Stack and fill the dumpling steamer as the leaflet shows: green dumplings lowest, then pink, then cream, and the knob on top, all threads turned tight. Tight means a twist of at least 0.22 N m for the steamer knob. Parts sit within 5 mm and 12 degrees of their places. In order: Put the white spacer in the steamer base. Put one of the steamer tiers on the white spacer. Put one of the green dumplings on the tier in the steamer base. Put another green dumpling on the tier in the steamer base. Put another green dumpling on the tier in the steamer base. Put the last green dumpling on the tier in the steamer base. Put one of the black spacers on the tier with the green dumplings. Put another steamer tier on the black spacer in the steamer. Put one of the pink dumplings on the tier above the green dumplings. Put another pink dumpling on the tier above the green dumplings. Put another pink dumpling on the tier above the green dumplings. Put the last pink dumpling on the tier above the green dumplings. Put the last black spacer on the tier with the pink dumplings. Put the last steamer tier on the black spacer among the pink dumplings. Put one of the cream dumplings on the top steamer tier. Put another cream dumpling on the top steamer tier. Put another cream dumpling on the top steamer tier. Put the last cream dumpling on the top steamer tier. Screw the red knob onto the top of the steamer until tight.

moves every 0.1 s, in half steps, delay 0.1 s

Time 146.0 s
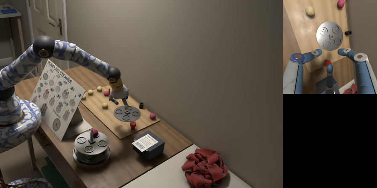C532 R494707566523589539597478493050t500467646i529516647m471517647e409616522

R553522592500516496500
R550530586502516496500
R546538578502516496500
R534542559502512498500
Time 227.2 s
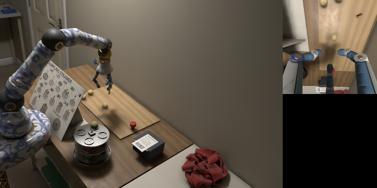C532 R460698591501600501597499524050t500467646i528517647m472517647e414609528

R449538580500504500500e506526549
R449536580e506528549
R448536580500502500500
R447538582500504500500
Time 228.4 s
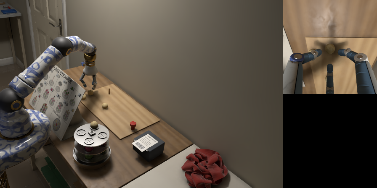C532 R436724629500600499598500519050t500467646i528517647m472517647e413629558

hold
hold
R500514500
R498530502
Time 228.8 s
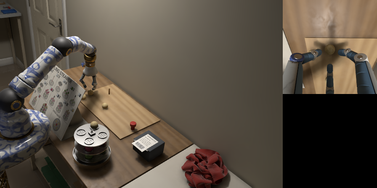C532 R435725629500600500598500519050t500467646i528517647m472517647e414630558

R500540502
R500542500
R500536500
R498526500
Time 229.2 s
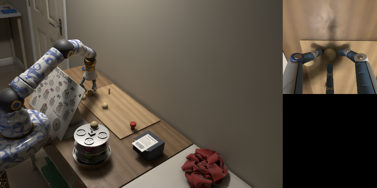C532 R435734629500600500598500519050t500467646i528517647m472517647e415633560

R500514500
hold
hold
hold
Rt500504501i496497500m504497500
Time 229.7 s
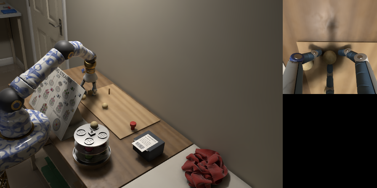C532 R435736629500600500598500519050t500467646i528517647m472517647e415635561

hold
Rt500504500i496497500m505497500
Rt500506500i496497500m505497500
Rt500506500i496498500m505497500
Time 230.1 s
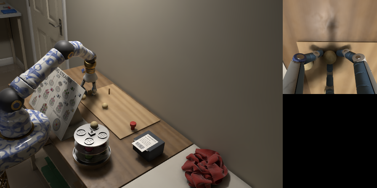C532 R435736629500600500598500519040t500471647i524514647m476514647e415635561

Rt500505500i496498500m505497500
Rt500501500i499500500m501499500
Rt500504498i495497498m505497498
Rt500506497i492496496m508496496
Ri493496497
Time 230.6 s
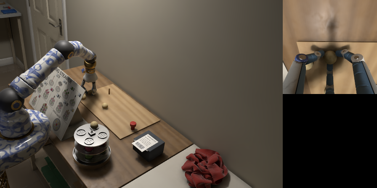C532 R435736629500600500598500519034t500475647i522513647m479512647e415635561

R500498500t500506498i492495497m508495497
R500496500
R500484500e505494492
R500464500t500506498i493496498m507496497
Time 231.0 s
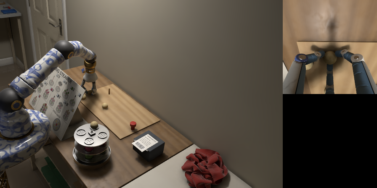C532 R435736629500600500598500519032t500476646i521512646m480512647e415635561

R500440500
R498418498
R500402498
R502396498
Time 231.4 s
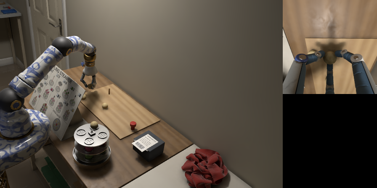C532 R435719629500600500598500519031t500476646i521512647m480511646e413627556

R503396492
R507398483
R514404469
R522412454
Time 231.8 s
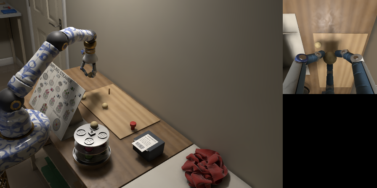C532 R437697625500600500598500519031t500476646i521512647m480511646e410618550

R529426436e500460446
R536440423
R541456415
R541468411
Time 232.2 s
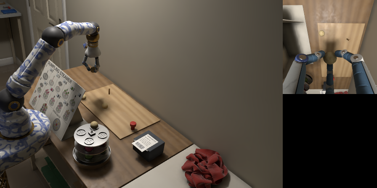C532 R444684610500600501598500519031t500477646i521512646m480511646e409609537

R543474407
R544478405
R544478405
R541478407
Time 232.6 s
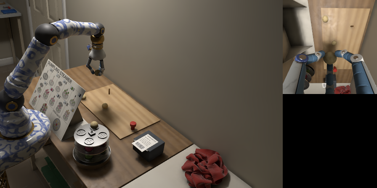C532 R453679590500600501598500519031t500477646i521512646m480511646e406603525

R538478405
R532476402
R524474400
R514476401
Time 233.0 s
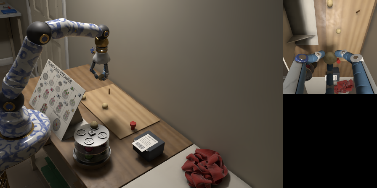C532 R460675572500600501598500519031t500477646i521512646m480511646e402599518

R506476400
R498476398
R490476399
R482476400
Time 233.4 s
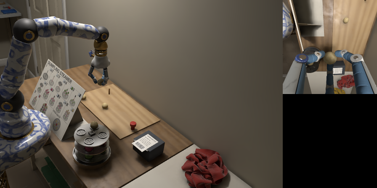C532 R461670551500600501598499519031t500477646i521512646m480511646e393595510

R476476402
R472478401
R472478401i494495497m506496498
R472478401
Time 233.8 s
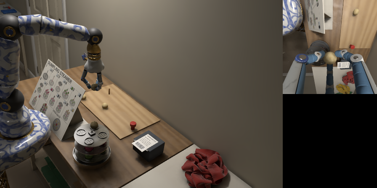C532 R456665529501600501598499519031t500477646i521512646m480511646e379591506

R472484401
R472494401
R473514406
R475540416
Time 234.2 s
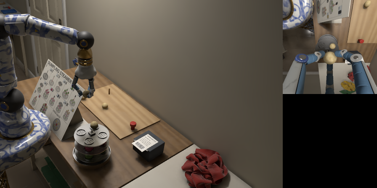C532 R450663508501600501598499519030t500477646i521511646m480511646e369590505

R481566434
R489588459
R496596478
R499594492
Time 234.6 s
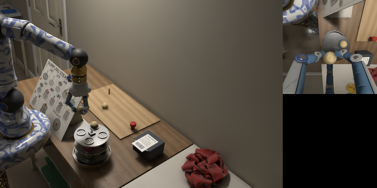C532 R446681496500600501598500519030t500477646i521511646m480511646e370590504

R498580498
R500560500
R500536502
R500516502
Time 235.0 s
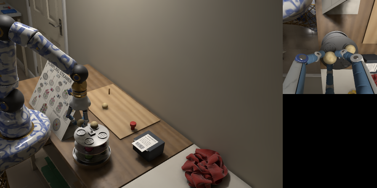C532 R446694496500600500598500519030t500477646i521511646m480511646e376591503

Rt500504499i494497497m504497498
Ri495497498m503497499
hold
R500510500
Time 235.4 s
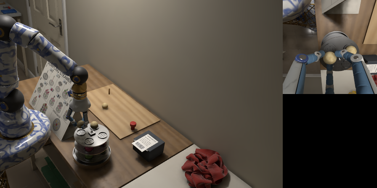C532 R446695496500600500598500519031t500476647i520511646m480511647e376591503

R500530500i496497498m504498498
R502540500
R500540500
R500528500i495496498m505497498
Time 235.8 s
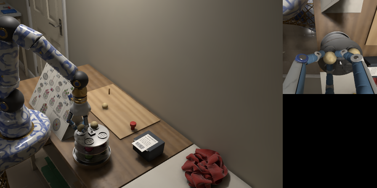C532 R446702496500600500598500519031t500476647i521512646m480511646e381591502

Rt500505498i494496497m506497497
Ri495496498m505497498
Rt500504499m504498499
Ri496497499
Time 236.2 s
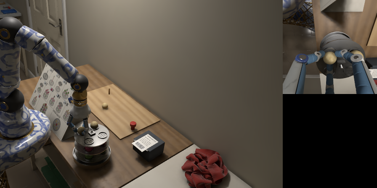C532 R446704496500600500598500519031t500476647i521511646m480511646e382592502

Rt500502499i498498499m502499499
Rt500500499i499500500m500500499
Rt500499500i501500500m499500500
Rt500498500i501501500m499501500
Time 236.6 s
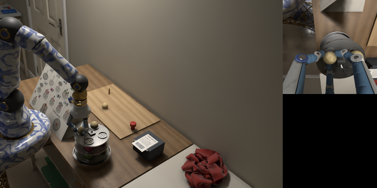C532 R446704496500600500598500519033t500475646i521512646m479512646e382592502

Rt500498500i502501500m498501500
Rt500497500i502502500m498501500
Rt500493500i506504500m494504500
Rm494504500
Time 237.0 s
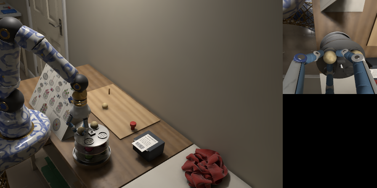C532 R446704496500600500598500519040t500471647i524514647m477513647e381592502

hold
hold
hold
hold
R500488500
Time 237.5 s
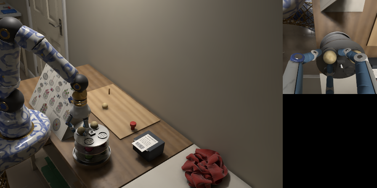C532 R446704496500600500598500519049t500467647i528516647m472516646e381592502

R500470502
R509454515
R523442534
R538446555500498502500
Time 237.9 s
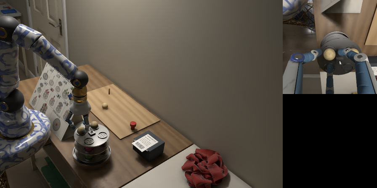C532 R447698497500600500598500519050t500467647i528516647m472516646e378591502

R548462574
R555480585500496500500
R557494587e556512498
R557500587502496500500
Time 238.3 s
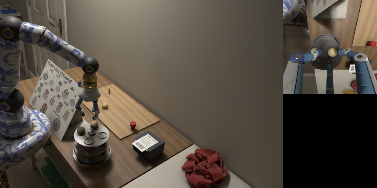C532 R458689514500600499598501521050t500467647i528516647m472516646e387593504

R557502587
R557504589502496498500
R555504589
R555502589500496498500
